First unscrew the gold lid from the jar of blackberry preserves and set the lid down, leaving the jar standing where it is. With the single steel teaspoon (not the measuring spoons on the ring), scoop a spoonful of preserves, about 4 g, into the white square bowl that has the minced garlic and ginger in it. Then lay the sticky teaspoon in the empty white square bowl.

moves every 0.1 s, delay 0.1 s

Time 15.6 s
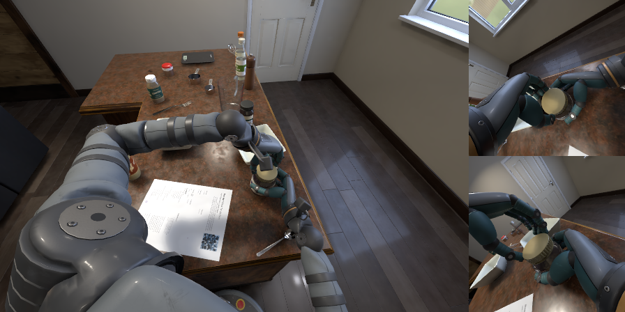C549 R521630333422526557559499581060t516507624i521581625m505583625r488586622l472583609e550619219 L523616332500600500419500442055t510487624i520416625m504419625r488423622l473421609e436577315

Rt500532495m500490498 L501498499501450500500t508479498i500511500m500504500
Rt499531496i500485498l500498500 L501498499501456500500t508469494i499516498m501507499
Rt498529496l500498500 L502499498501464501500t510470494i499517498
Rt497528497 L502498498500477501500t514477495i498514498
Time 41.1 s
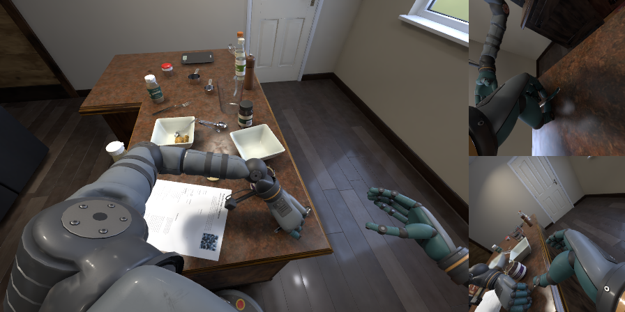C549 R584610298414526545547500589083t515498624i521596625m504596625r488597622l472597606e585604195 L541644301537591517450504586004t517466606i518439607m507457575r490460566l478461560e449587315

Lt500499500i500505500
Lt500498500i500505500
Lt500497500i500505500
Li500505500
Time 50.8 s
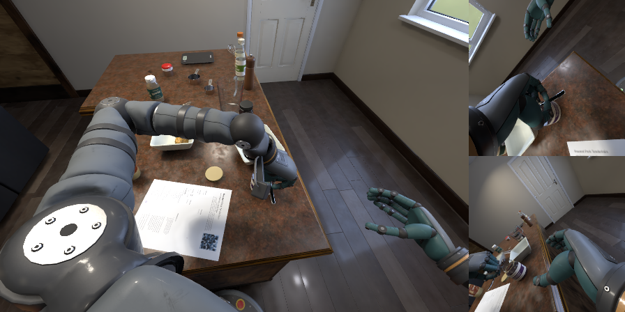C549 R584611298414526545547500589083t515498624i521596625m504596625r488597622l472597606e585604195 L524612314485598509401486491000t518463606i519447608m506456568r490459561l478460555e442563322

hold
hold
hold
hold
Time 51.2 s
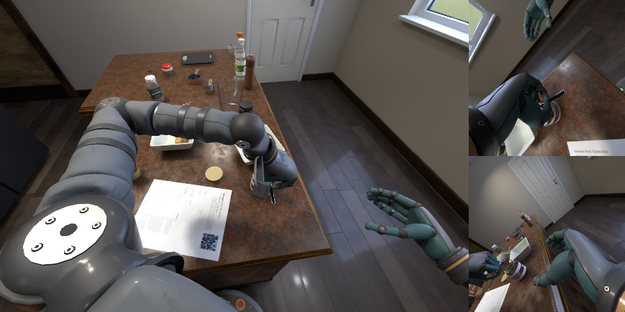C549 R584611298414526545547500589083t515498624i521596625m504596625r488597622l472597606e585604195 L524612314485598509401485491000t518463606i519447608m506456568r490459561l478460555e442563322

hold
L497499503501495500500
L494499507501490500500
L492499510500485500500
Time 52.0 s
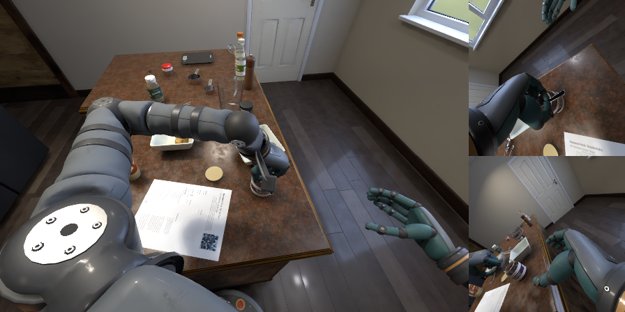C549 R584611298414526545547500589083t515498624i521596625m504596625r488597622l472597606e585604195 L520612320483598505408486464000t518463606i519447608m506456568r490459561l478460555e440563321

L489498517501481500500
L489497518501481500500
L489498518500481500500
L488498519501481500500
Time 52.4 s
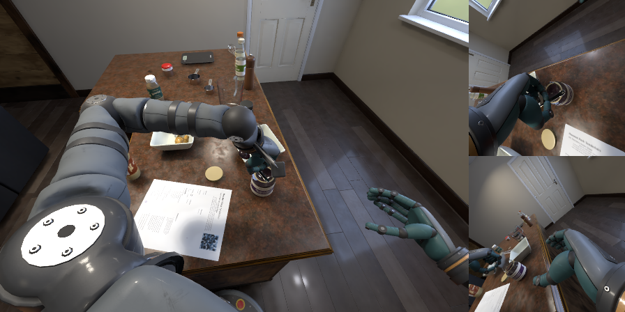C549 R584611298414526545547500589083t515498624i521596625m504596625r488597622l472597606e585604195 L515611328481598500422485439000t518463606i519447608m506456568r490459561l478460555e438561320

L487498520501481501500
L487498521501481501500
L487498521501482500500
L486499521501482500500
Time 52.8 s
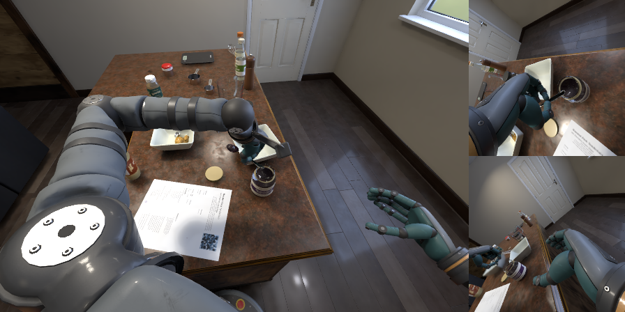C549 R584611298414526545547500589083t515498624i521596625m504596625r488597622l472597606e585604195 L510610337481598496443486419000t518463606i519447608m506456568r490459561l478460555e437561320

L485499521501481500500
L484499521501481500500
L483499522501481499500
L483500522501481499500
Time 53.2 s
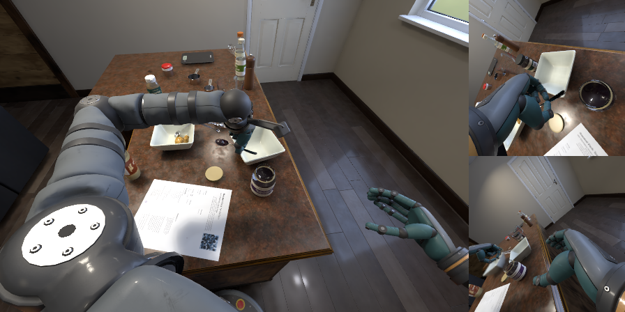C549 R584611298415526545547500589083t515498624i521596625m504596625r488597622l472597606e585604195 L504610346483598491469486406000t518463606i519447608m506456568r490459561l478460555e436561319

L482500523501481500500
L481499523502481500500
L481499522502481499500
L480500522502481499500
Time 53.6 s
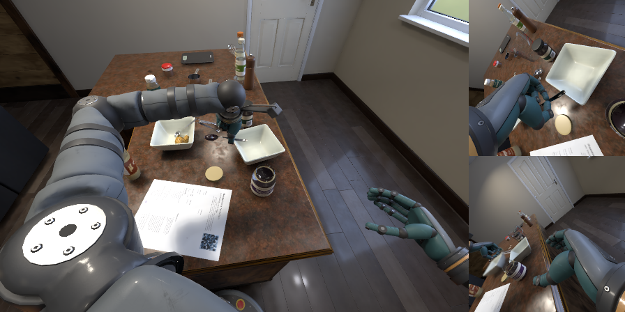C549 R584611298414526545547500589083t515498624i521596625m504596625r488597622l472597606e585604195 L496610357487599489497488401000t518463606i519447608m506456568r490459561l478460555e435561319

L479500523501482499500e501496501
L478500523501482499500
L478499522502481500500
L477500521502481500500
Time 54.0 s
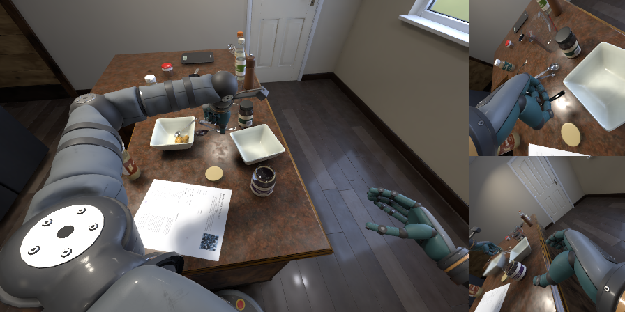C549 R584611298415526545547500589083t515498624i521596625m504596625r488597622l472597606e585604195 L487610367493599487525489404000t518463606i519447608m506456568r490459561l478460555e435560319

L476500522501481499500
L475499522501481499500
L475499521502481499500
L475499520502481499500
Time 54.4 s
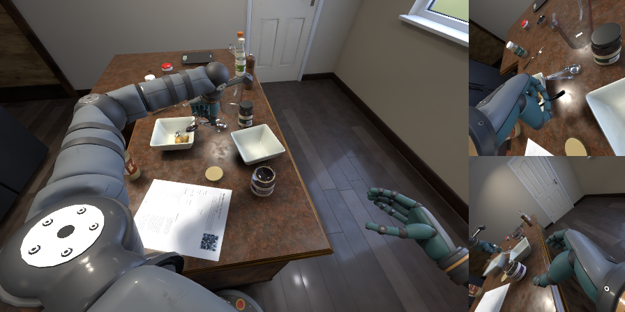C549 R584610298415526545547500589083t515498624i521596625m504596625r488597622l472597606e585604195 L476611377498599487552490415000t518463606i519447608m506456568r490459561l478460555e437560319

L474500519502482499500
L474500518504482499500
L474500517505482498500
L475500516507482498500
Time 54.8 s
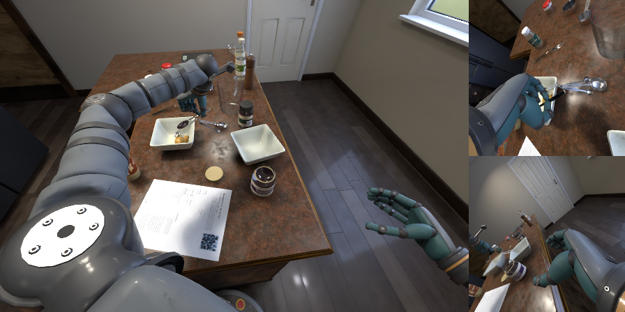C549 R584610298415526545547500589083t515498624i521596625m504596625r488597622l472597606e585604195 L465611386503600491574492433000t518463606i519447608m506456568r490459561l478460555e439561320

L475501515508483498500
L475501513509484497500
L476501510510484496500
L476501509511484497500
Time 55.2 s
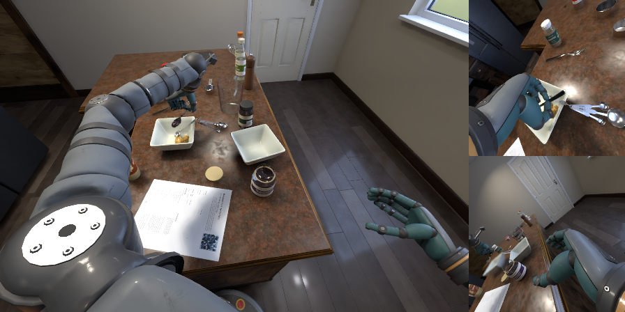C549 R584610298415526545547500589083t515498624i521596625m504596625r488597622l472597606e585604195 L454612394508600503588494454000t518463606i519447608m506456568r490459561l478460555e439562320

L477501509511485497500
L481501507509488497500
L486500504507490498500e500498500
L492500501504494499500
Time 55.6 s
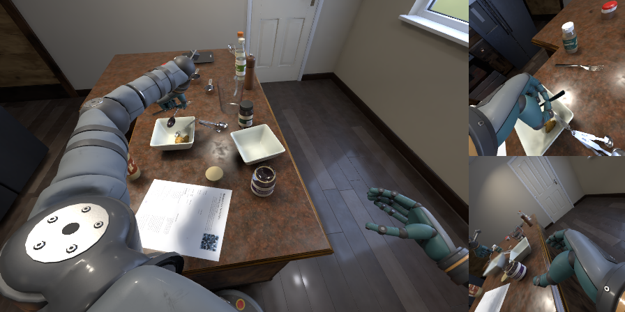C549 R584611298415526545547500589083t515498624i521596625m504596625r488597622l472597606e585604195 L444612399511597520596495473000t518463606i519447608m506456568r490459561l478460555e437563319

hold
hold
hold
hold
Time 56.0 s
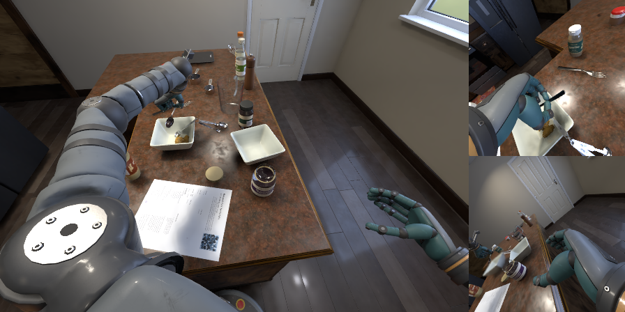C549 R584610298415526545547500589083t515498624i521596625m504596625r488597622l472597606e585604195 L442613400510597524598495478000t518463606i519447608m506456568r490459561l478460555e437562319

L501499497
L502499496
hold
hold
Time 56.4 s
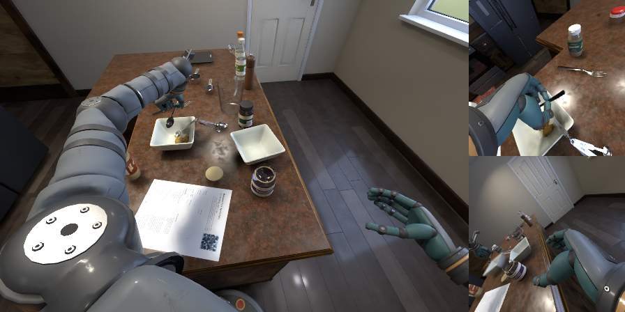C549 R584610298415526545547500589083t515498624i521596625m504596625r488597622l472597606e585604195 L443613400510597524597495478000t518463606i519447608m506456568r490459561l478460555e437562319

hold
L498498498504498500500
L497496498508495500500
L495495497512491499500
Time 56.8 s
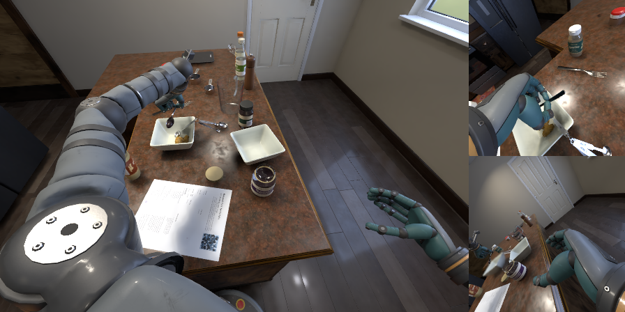C549 R584611298414526545547500589083t515498624i521596625m504596625r488597622l472597606e585604195 L442613400510596526598496479000t518463606i519447608m506456568r490459561l478460555e436562319

L494495496515489499500
L493495496516489500500
L494496496516490500500
L495497495516489500500
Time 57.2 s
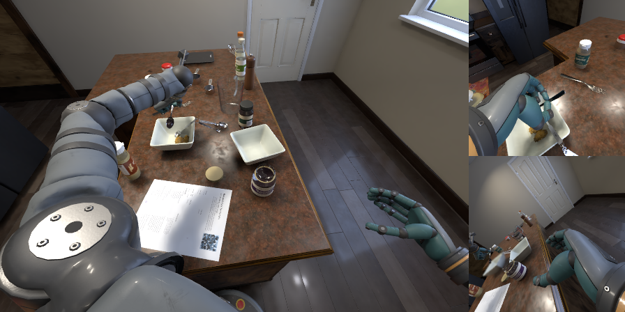C549 R584610298414526545546500589083t515498624i521596625m504596625r488597622l472597606e585604195 L440611400505588547600498493000t518463606i519447608m506456568r490459561l478460555e431562316

L495497493516489499500
L495497492516491499500
L495498491516494499500t501495497
L496500492514497499500
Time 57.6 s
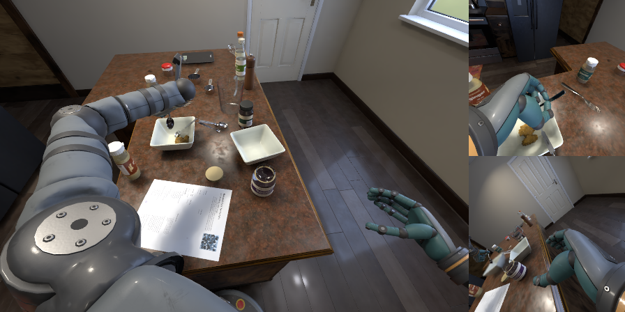C549 R584611298414526545546500589083t515498624i521596625m504596625r488597622l472597606e585604195 L437609398496574567600498508000t518463606i519447608m506456568r490459561l478460555e427563314

L498500493511499499500
L499500494508500500500
L500500495506501500500e497509496
L500500496505501500500e497514495
